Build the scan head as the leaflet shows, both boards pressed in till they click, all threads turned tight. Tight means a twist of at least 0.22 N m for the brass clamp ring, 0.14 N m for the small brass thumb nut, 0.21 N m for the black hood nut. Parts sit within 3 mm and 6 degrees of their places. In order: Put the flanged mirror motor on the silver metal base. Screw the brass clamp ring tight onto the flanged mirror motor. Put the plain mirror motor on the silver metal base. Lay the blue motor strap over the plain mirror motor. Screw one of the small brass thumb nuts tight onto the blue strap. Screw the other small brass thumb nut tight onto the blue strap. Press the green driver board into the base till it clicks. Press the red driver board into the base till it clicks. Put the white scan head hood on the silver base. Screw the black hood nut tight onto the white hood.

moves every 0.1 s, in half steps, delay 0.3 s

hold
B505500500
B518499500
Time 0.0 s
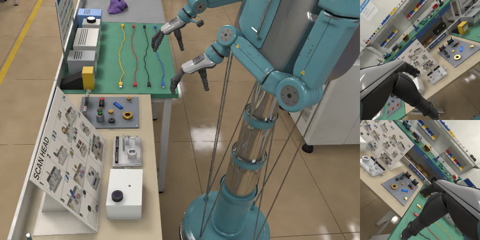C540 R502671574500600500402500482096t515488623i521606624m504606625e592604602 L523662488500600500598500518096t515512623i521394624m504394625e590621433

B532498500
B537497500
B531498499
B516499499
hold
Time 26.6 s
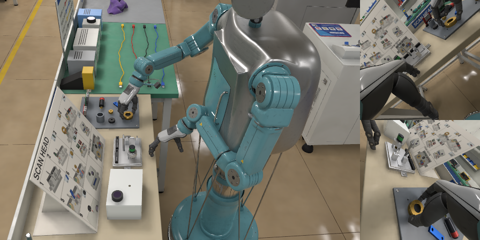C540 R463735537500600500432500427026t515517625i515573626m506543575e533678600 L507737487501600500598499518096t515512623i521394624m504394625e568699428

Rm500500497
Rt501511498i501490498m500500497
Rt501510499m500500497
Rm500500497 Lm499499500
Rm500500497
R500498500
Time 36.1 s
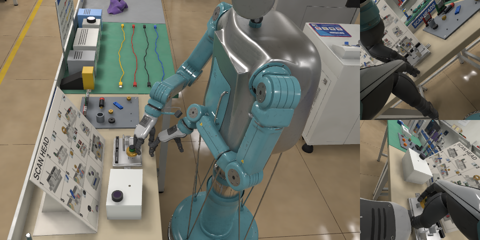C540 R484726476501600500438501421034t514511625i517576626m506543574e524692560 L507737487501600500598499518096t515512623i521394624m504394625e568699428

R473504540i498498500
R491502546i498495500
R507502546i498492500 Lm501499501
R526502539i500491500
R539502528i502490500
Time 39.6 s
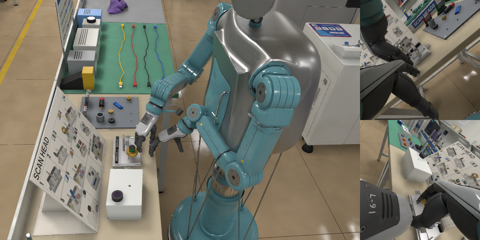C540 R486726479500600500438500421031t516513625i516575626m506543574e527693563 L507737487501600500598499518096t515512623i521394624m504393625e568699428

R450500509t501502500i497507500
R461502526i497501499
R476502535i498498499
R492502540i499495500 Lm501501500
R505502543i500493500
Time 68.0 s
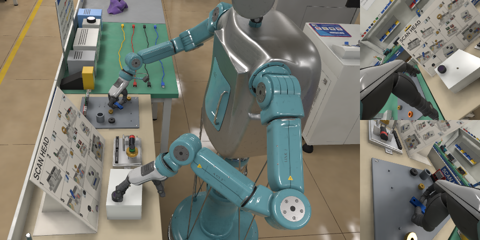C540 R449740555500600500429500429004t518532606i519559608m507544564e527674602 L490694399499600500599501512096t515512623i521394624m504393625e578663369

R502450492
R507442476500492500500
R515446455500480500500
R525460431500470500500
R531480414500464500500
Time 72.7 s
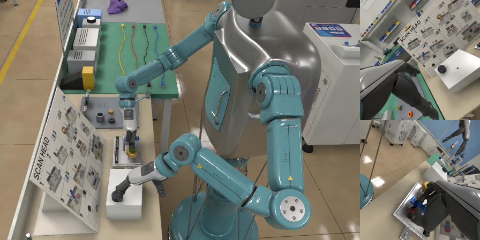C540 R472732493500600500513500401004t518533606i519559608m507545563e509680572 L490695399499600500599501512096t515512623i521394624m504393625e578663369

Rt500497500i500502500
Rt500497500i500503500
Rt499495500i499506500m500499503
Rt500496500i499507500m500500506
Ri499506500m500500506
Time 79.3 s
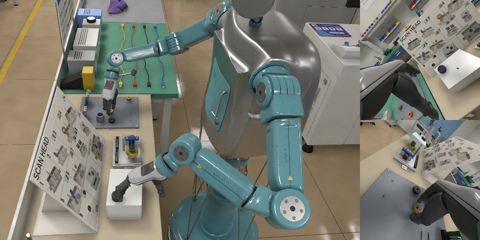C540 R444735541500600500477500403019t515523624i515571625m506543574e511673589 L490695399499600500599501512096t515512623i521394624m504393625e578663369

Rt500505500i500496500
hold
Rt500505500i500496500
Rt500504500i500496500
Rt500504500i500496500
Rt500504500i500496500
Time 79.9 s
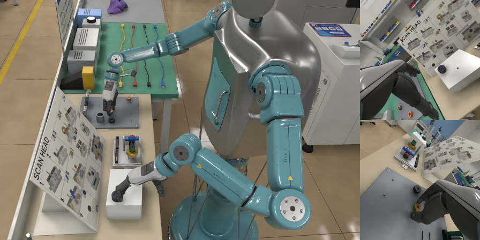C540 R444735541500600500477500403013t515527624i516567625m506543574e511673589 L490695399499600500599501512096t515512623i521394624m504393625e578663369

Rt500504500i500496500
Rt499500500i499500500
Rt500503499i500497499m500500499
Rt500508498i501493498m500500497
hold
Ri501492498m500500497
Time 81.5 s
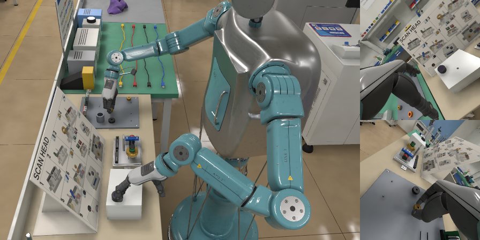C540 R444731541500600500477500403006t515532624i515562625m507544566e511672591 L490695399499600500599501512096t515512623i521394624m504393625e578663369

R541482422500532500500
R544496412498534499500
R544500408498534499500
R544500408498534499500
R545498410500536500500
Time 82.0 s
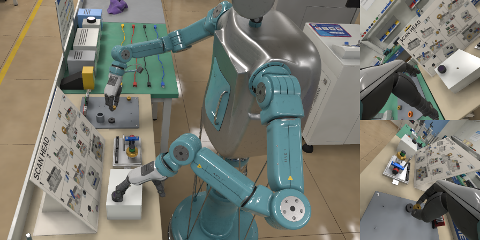C540 R451721526500600501458500409006t515532624i515562625m507545564e515674592 L490695399499600500599501512096t515512623i521394624m504393625e578663369

R544500412500536500500
R540500414499534502500
R535500427499528502500
R526498450500520500500
R514500473500510500500
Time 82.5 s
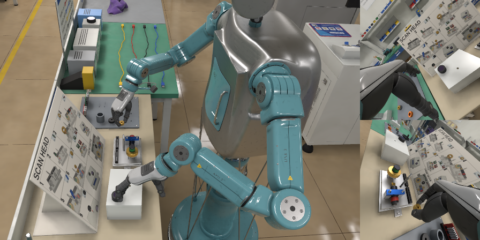C540 R463721502500600500432500427006t515532624i515562625m507545564e520686577 L490694399499600500599501512096t515512623i521394624m504393625e578663369

hold
hold
R500500500
hold
hold
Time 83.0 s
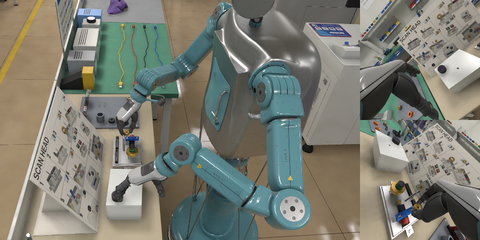C540 R468721493500600500423499436006t515532624i515562625m507545564e521689570 L490694399499600500599501512096t515512623i521394624m504393625e578663369

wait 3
R501504498501502498500
R501506498
R501508498
R500512500
R500512500
R500512500
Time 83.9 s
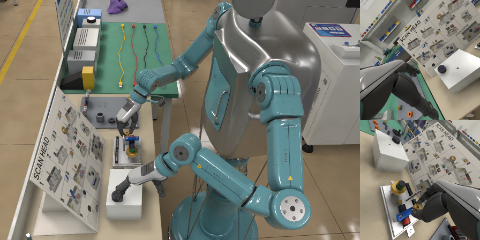C540 R468722492500600500423500436006t515532624i515562625m507545564e522689569 L490695399499600500599501512096t515512623i521394624m504393625e578663369

R500512500
hold
hold
R500502500t500507498i501494498m500500499
R500500500t500503499i500498499
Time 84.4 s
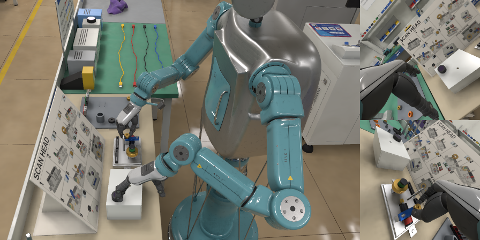C540 R468724492500600500423500436007t515532624i515562625m507545563e522690569 L490695399499600500599501512096t515512623i521394624m504393625e578663369

Rt500499500i500501500m500500501
Rt500499500i500501500m500500501
R499502502t500498500i500502500
R501502503t500498500i500502500
R513502506t500495500i500504500
R524500510t500495500i500505500m500498503
R517500515m500500506
R503502518m500500506
R501502522m499500506
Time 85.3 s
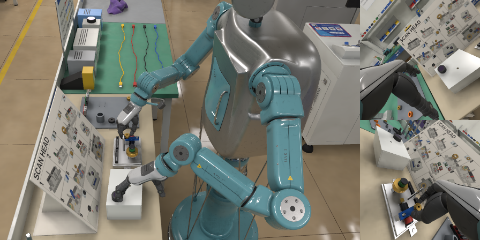C540 R469725493500600500423500436015t515527624i515569625m507545564e524690571 L490695399499600500599501512096t515512623i521394624m504393625e578663369

R508502526i500492499m499500505
R518502528i500489499
R528502527i501486499
R537502504i503483498m500500501
R534502479
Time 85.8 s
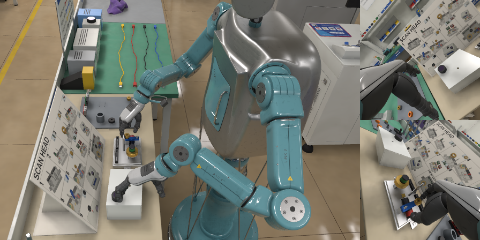C540 R471724498500600500423500437022t515525624i513580626m506544573e526689576 L489695399499600500599501512096t515512623i521394624m504393625e578663369

R515500464i500498500
R498500464i499504501
R484500472
R477500484
R477500500
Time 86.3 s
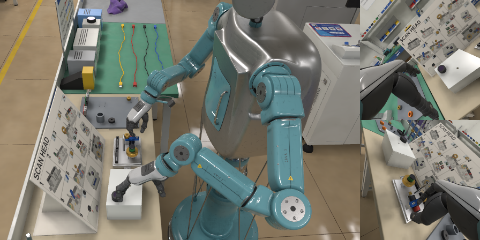C540 R477725495500600500423500436015t515525624i516566625m506544574e528691573 L490695399499600500599501512096t515512623i521394624m504393625e578663369

R479498511i500501500
R482500517
R484500523
R490500529
R501502533
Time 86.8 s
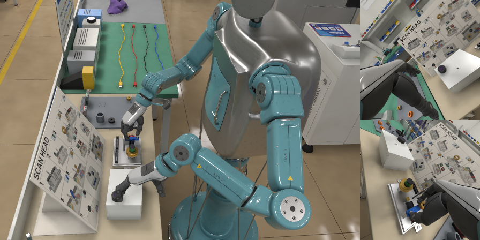C540 R472725493501600500423500436017t515525624i516569625m506544574e525690571 L490695399499600500599501512096t515512623i521394624m504393625e578663369

R518504532i499490499
R528502527i500486499
R537502504i502484498
R537502478i502484498
R520502463
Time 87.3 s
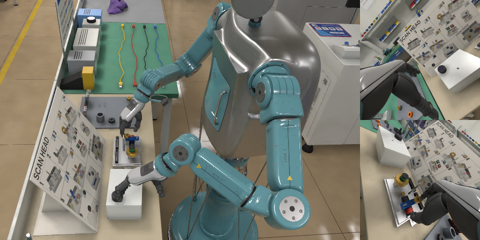C540 R471724499500600500423500437022t515524624i513579626m506544574e527689577 L489695399499600500599501512096t515512623i521394624m504393625e578663370

R500500462i500501500
R486500473i500505501
R479500485i500506501
R477500500
R479498511
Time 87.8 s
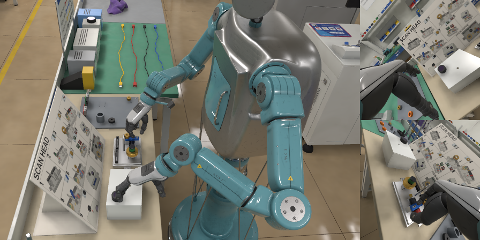C540 R476725493500600500423500436014t515524624i515564624m506544574e528691571 L490695399499600500599501512096t515512623i521394624m504393625e578663369

R482500517
R484500523i499501500
R490500529i498500500
R501502533i498495499
R516502531i499490499
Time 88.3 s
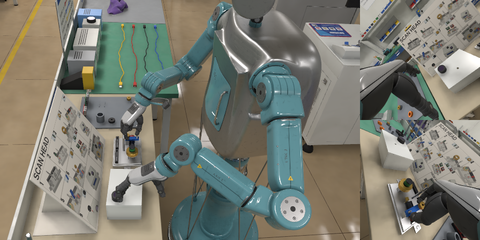C540 R472725493501600499423500436018t515524624i517572626m506544574e525690572 L490695399499600500599501512096t515512623i521394624m504393625e578663369

R528502527i500486499
R537502504i502484498
R537502478i502486498
R517502464i501496499
R498500464i500503501
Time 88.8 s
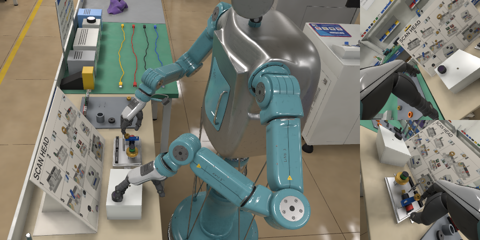C540 R473724500500600500422500437018t515524624i514571626m506543574e529690577 L489695400499600500599501512096t515512623i521394624m504393625e578663370

R485500475i499505501
R479500485
R478500498i500502500
R479500511
R482500517
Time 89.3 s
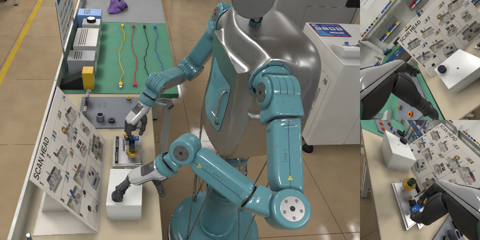C540 R475725493500600500423500436016t515525624i515568625m506544574e527691570 L490695399499600500599501512096t515512623i521394624m504393625e578663369

R484500523i499502500
R490500529
R501502533
R517502534i499491499
R528502527i500486499
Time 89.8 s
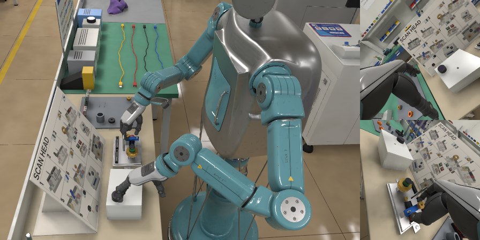C540 R471724494500600499423500436020t515524624i516576626m506544574e525690572 L490695399499600500599501512096t515512623i521394624m504393625e578663369

R537502504i502484499
R535502477i502487498
R517500464i501497499
R498500464i500503500
R485500475
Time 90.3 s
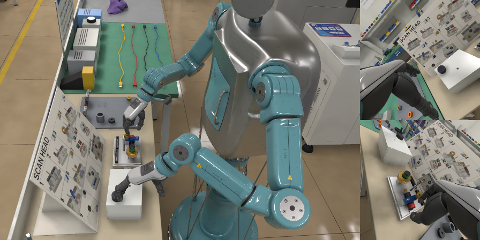C540 R476725499500600500423500437016t515524624i515567625m506543574e530691576 L490694399499600500599501512096t515512623i521394624m504393625e578663370

R479500485i499503501e478496487
R478500498i500502501
R479500511
R482500517
R485500521i499501500
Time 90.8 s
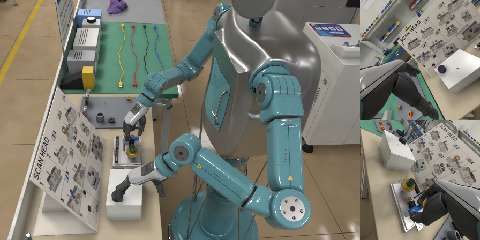C540 R474725492500600500423500436017t515525624i515569625m506544574e526691570 L490695399499600500599501512096t515512623i521394624m504393625e578663369

R488502521
Ri498495499
Ri499492498
Ri499490498
Ri500489498
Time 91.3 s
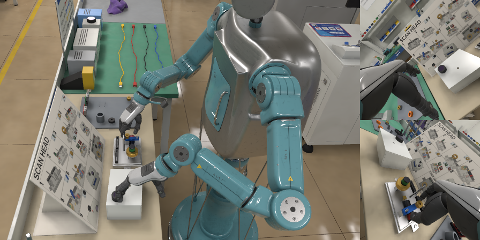C540 R470724495500600500423500436020t515525624i515576626m506544574e525690573 L490695399499600500599501512096t515512623i521394624m504393625e578663369

Ri501488498
Ri501488498
Ri502487498
Ri502486498
R507500504i502485498
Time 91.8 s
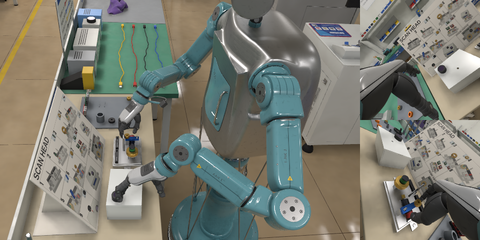C540 R470725495500600500423500436020t515524624i514575626m506544574e525690573 L490695399499600500599501512096t515512623i521394624m504393625e578663369

R509500512i502484497
R514502520i502483497
R524502526i503482497
R535502524i503481496
R542502500i503484496
R529500480i500503501
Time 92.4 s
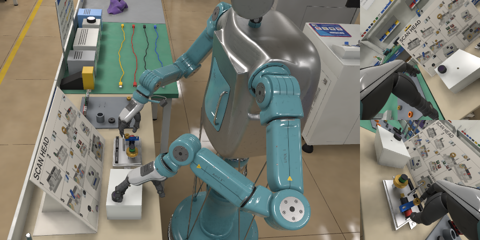C540 R470724498499600500422500437019t515524624i514574626m506544574e526689576 L489695399499600500599501512096t515512623i521394624m504393625e578663369

R514500466i498511503
R500500465i498511503
R486500473i499507501
R477500484
R475500499
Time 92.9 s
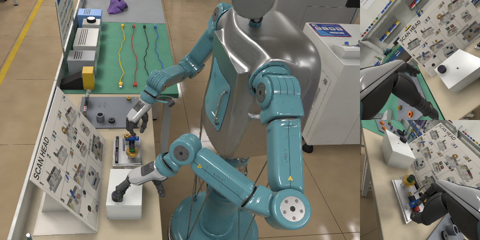C540 R477725495500600500423500436014t515525624i516564625m506544574e528691573 L490695399499600500599501512096t515512623i521394624m504393625e578663369

R479500511
R484500518
R485500524i499501500
R490502529
R501502533i498494499
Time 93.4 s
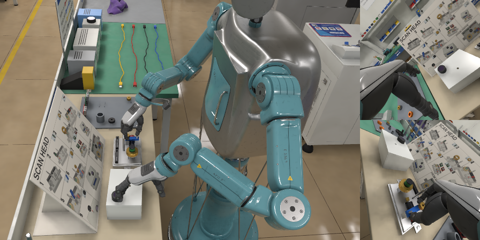C540 R472725493501600500423500436017t515524624i516569625m506544574e525691571 L490695399499600500599501512096t515512623i521394624m504393625e578663369

R518502532i499490499
R529502525i501486499
R537502501i502484498
R534500479
R518500466i500498500
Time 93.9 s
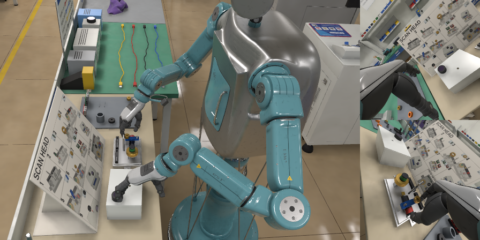C540 R471724500500600500422500437022t515524624i513578626m506544574e528690577 L489695399499600500599501512096t515512623i521394624m504393625e578663369

R500502465i500504501
R486500473
R477500484
R475500499
R479500511i500501500
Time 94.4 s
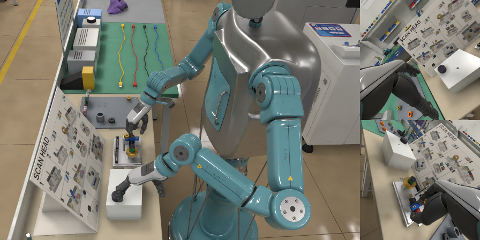C540 R476725493500600500423500436016t515525624i515567625m506544574e528692571 L490695399499600500599501512096t515512623i521394624m504393625e578663369

R482500517
R484500523
R490500529i498499500
R502502532
R518502532i499491499
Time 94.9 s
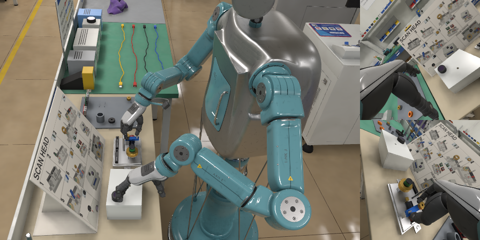C540 R471724493501600499423500436019t515524624i516572626m506544574e525690572 L490695399499600500599501512096t515512623i521394624m504393625e578663369

R531502526i500487498
R537502504i502484498
R535502477i502487498
R516502465i501497500
R500500465i500503501
